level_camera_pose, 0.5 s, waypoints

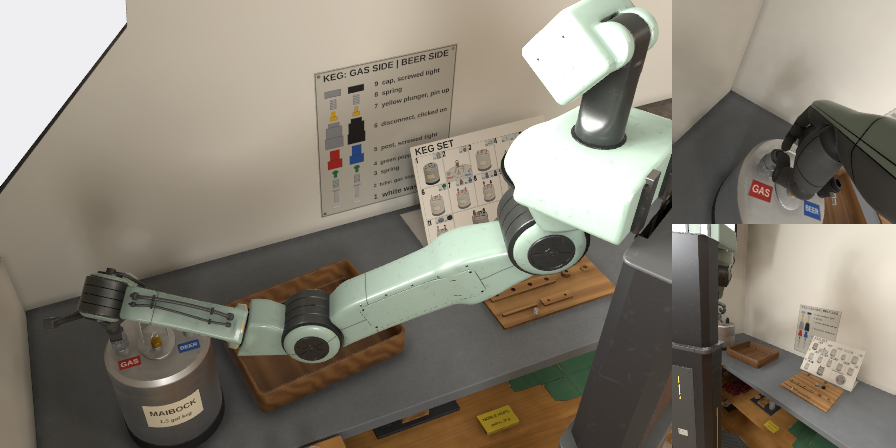R -454 1046 960, -5 100 9, -22 -10 97, 0, tips 23 42 129, 25 69 131, 8 53 82, -13 50 73. Base. Camera 2115, -2 64 77, 100 3 0
R386761490495600509478490597000t500500500i500500500m500500500r500500500 B500500500

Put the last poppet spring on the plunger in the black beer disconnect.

R386761490495600509478490597005t499497500i499505499m500499507r500499507
